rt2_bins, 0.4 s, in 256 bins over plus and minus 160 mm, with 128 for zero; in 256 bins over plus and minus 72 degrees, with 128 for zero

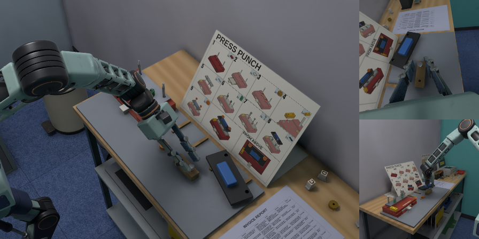R 582 -210 82, 31 -63 -71, -90 -44 0, 34. Base. Camera 210 -821 1117, 31 56 -76, 87 -49 0

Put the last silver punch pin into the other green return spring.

0 129 126 121 128 128 128 193 128 128 128
